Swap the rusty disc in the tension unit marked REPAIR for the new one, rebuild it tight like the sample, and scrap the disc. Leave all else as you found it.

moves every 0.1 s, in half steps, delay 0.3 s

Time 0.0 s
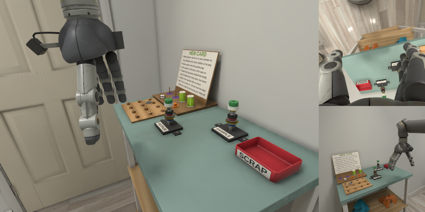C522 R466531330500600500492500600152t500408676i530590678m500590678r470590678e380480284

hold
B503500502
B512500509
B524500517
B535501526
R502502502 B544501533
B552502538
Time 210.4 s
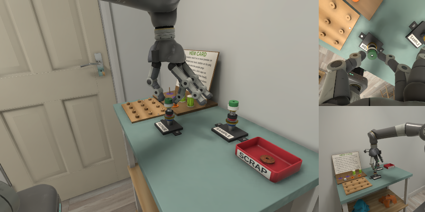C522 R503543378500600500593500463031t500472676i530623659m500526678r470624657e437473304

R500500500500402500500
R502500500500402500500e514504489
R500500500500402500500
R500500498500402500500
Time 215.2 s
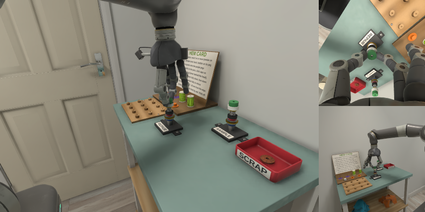C522 R503544377500600501559500580021t500477676i530595676m500521678r470595676e440474301

R498498502500598500500
R498498500500598500500
R498498500500598500500
R500498502500598500500
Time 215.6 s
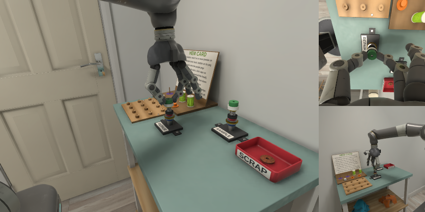C522 R503544377500600501598500517021t500477676i530595676m500521678r470595676e438474303

R500498502500598500500e498500502
R500498500502598500500
R500498500502598500500
R500498500500600500500
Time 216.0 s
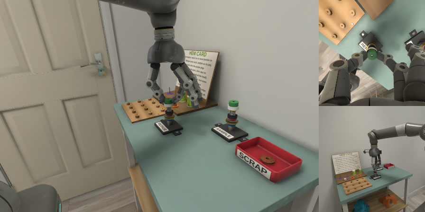C522 R503544378500600500584500445021t500477676i530595676m500521678r470595676e436473304

R500498500500600500500
R500498500500598500500
R500498500500598500500
R500498500500598500500
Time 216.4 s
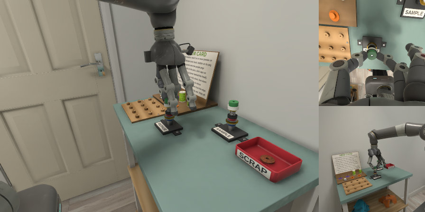C522 R503544378500600500523500403021t500477676i530595676m500521678r470595676e435473306

R500498498500598500500
R500498498500598500500
R500498498500586500500e502500498
R500498498500548500500
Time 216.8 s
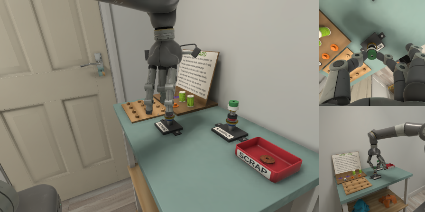C522 R503544378500600500450500414021t500477676i530595676m500521678r470595676e434473307

R500498498500516500500
hold
hold
Rt500509497m500485495
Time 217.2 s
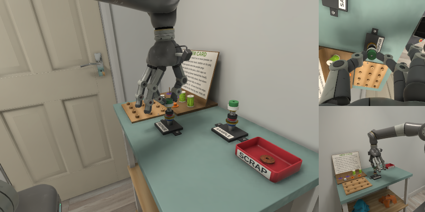C522 R503544378500600500414500449021t500477676i530595676m500521678r470595676e434473307

Rt500502499m500496499
Rt500499500m500501500
Rt500498500m500502500
Rt500497500m500503500
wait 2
Ri500513493m500502500r500513493
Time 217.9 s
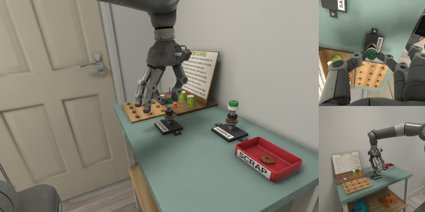C522 R503543377500600500414500449027t500473676i530595676m500524678r470595676e434473307

R500500502500488500500i500520489r500517491
R500500502500458500500i500520488r500517490
R500500500500428500500i500516489r500515490
R500500500500412500500i500511492r500513490
R500500500500406500500i500507494
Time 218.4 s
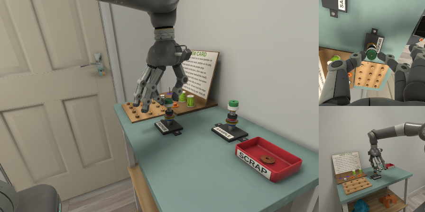C522 R503543378500600500419500442030t500472676i530610668m500526678r470608669e434473307

R500500500500402500500r500505496
R500500498500402500500i500502498
R500500498500404500500r500501499
R500498500500404500500i500503497
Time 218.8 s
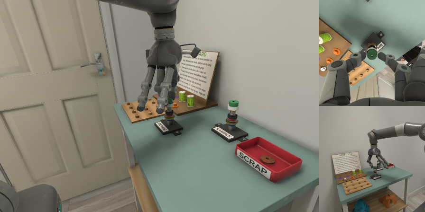C522 R503543378500600500473500404030t500472676i530622659m500526678r470623659e435473306

R500498500500404500500i500504496e510502490
R500500500500402500500r500503497
R500500498500402500500i500503497
R498500500500404500500
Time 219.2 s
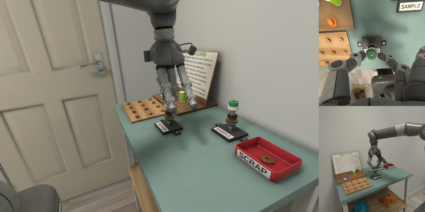C522 R503543377500600500537500407030t500472676i530621660m500526678r470623659e435473306

R500500500500404500500
R502500500500404500500i500503497
R502500500500404500500
R498500500500404500500i500503497e514504489
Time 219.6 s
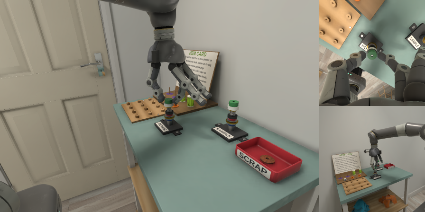C522 R503543378500600501594500466031t500472676i530620661m500526678r470622660e437473304

R500500500500404500500i500503497
R500500498500402500500i500503497
R500500500500402500500i500503497
R500500500498400500500
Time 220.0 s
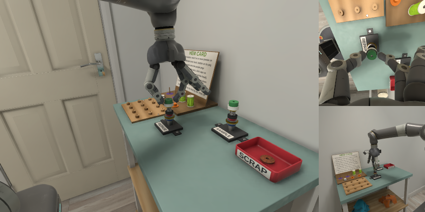C522 R503544378500600501592500539031t500472676i530618663m500526678r470622660e439474302

R502500500498398500500i500505496e518506489
R500500500500398500500
R500498498500400500500i500506495
R498500500500400500500i500505496e519508485
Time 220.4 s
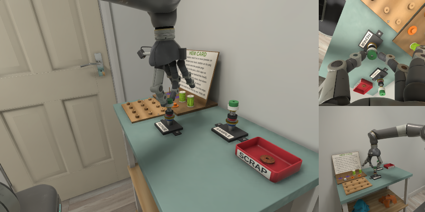C522 R503544378500600500540500592031t500472676i530616665m500526678r470622660e442475300

R500500500500398500500i500505496
R502500500500398500500
R500500502500398500500
R500500500500398500500e525510485
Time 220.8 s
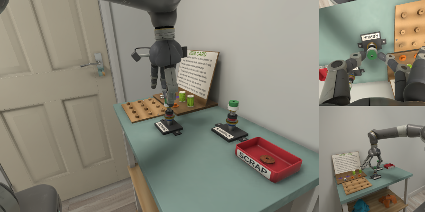C522 R503543378500600500473500596031t500472676i530621660m500526678r470622660e445476298

R500500498500418500500i500502498
R500500500500460500500
R498500502
hold
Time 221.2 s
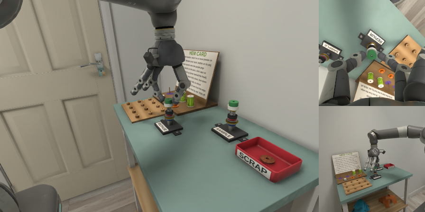C522 R503543378500600500412499548031t500472676i530623659m500526678r470622660e449478295

Ri500503497
Rt500508500i500502498m500492500r500503497
Rt500502499m500496499
Rt500509497i500500499m500486495r500500499
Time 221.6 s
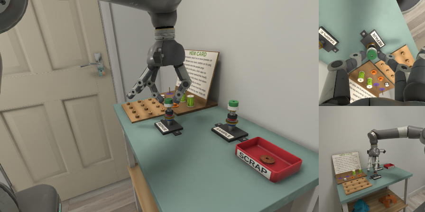C522 R503543378500600500405499532031t500472676i530623659m500526678r470622659e451478294

Rt500516494i500497502m500476490r500497502
Rt500523491i500494505m500467484r500495504
Ri500494504r500495504
R500498500500516500500i500495503m500468485r500496503
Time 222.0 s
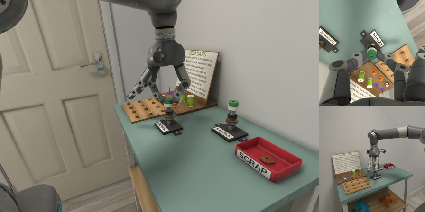C522 R503544378499600500405499532020t500477675i530618663m500520677r470618663e451478294

R500498500500550500500i500496502r500497502
R500498500500578500500r500497502
R500498500498592500500e483492513
R500498500498598500500i500504497
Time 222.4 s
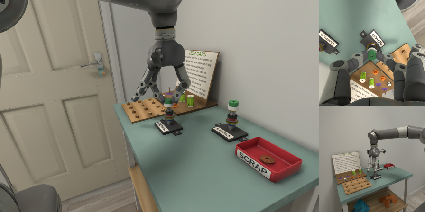C522 R503544378499600500412499548019t500478675i530606672m500520677r470610669e449478295

R500498500500600500500
R500498498500600498500
R500498498500600500500e484496509
R500498500500600500500
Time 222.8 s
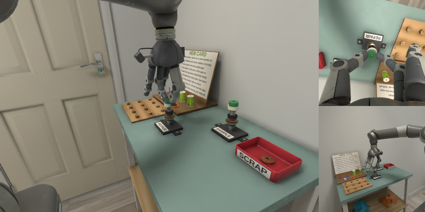C522 R503544378499600500458500591019t500478675i530603674m500520677r470606671e447476297

R500498500500602500500
R500498500500600500500
R500498498500600500500
R500498500500600500500
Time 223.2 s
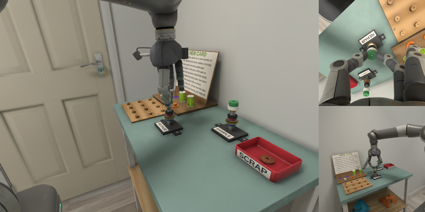C522 R503544378499600500543500590019t500478675i530602674m500520677r470606671e442475300

R500498500500600500500e494498504
R500498498500600500500
R500498498500600500500
R500498500500600500500
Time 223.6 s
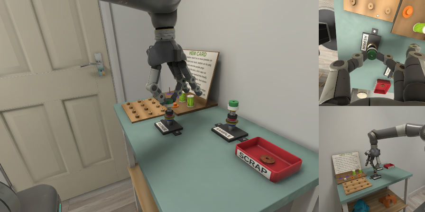C522 R503544378499600501594500535019t500478675i530602674m500520677r470606671e439474302

R500498500500600502500
R500498498500600502500
R500498498500598500500
R500498500500596500500
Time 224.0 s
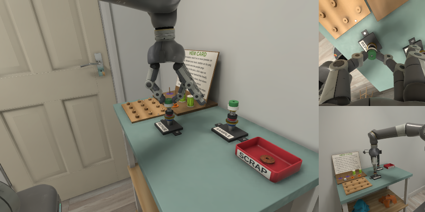C522 R503544378500600501595500469019t500478675i530602674m500520677r470606671e437473304

R500498500500598500500
R500498498500598500500
R500498498500584500500e500500500
R500498500500548500500
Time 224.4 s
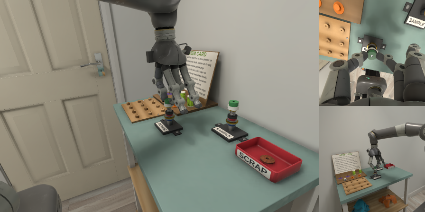C522 R503544378500600501540501409019t500478675i530602674m500520677r470606671e435473305

hold
R500498500500504500500
hold
R500498498500512500500
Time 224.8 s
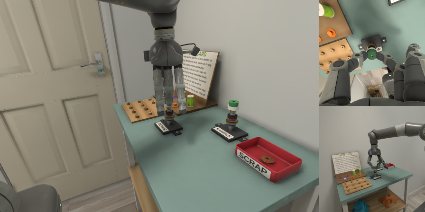C522 R503544378500600501503501400020t500477675i530602674m500521677r470606671e435473305

R500498498500540500500
R500498500500566500500
R506498498500582500500
R508498498500590500500
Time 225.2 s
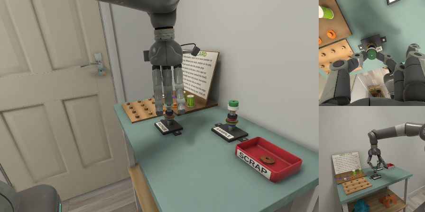C522 R502544378500600500491500400019t500477675i530602674m500520677r470606671e434473306

R504498498500592500500
R502500498500580500500
R506500494500548500500
hold
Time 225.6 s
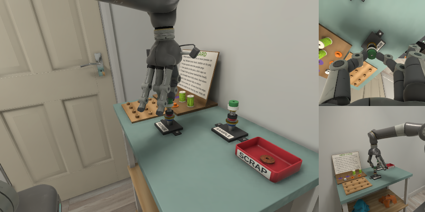C522 R503543378500600500440500420020t500477675i530602674m500520678r470606671e434473307

hold
Rt500520492i500506497m500472487r500502499
Rt500509497i500503499m500487495r500501500
Rt500499500i500499500m500500501
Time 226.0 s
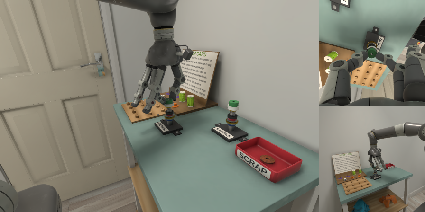C522 R502543378500600501420500440019t500477675i530602674m500520677r470606671e433473307

Rt500498500i500497502m500501500
Rt500497500m500502500
Rt500497500m500503499
R500502500t500493500i500510494m500507500r500507495
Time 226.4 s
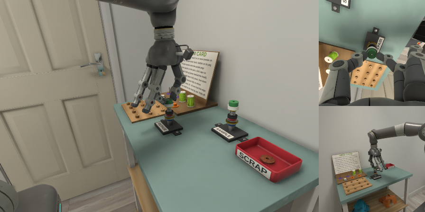C522 R503543378500600501420500441023t500475676i530600675m500522678r470606671e433473307

Rt500494500i500513491m500507500
Rt500496500i500517488r500513490
Ri500511492m500502500r500510492
R500498500i500508494r500509493
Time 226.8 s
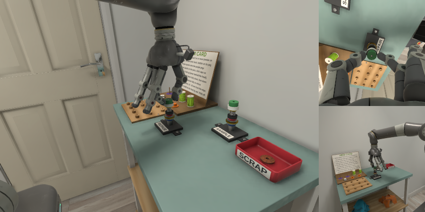C522 R503543377500600500419500441032t500471676i530605672m500526678r470608670e433473307

R500486500i500505496
R500468500i500505495
R492440492i500505495r500505496
R479414483i500505496r500505496
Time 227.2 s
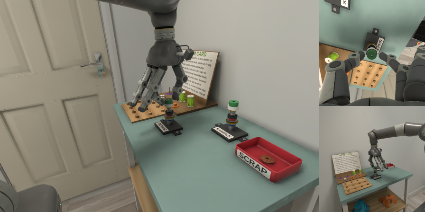C522 R503542378500600500419500441038t500468676i530618663m500530678r470616665e433473307

R463408465i500503497r500505496
R446422452i500503497r500505495
R448444454i500505496
R461464468i500505496r500504496
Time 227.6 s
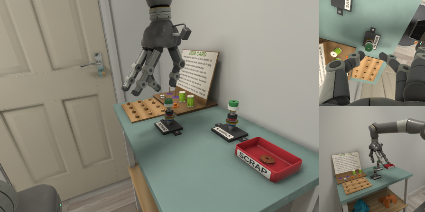C522 R499526374500600501419500441038t500468676i530620662m500530678r470621661e428471306

R479482481
Ri500504496
hold
Ri500503497
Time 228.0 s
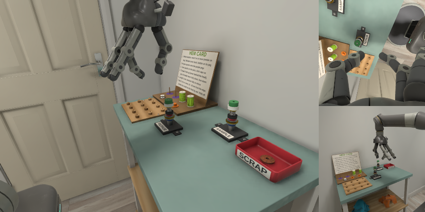C522 R490517366500600501419501441038t500468676i530622660m500530678r470621661e417469302

Ri500503497r500505496
hold
Rr500503497
Ri500503497
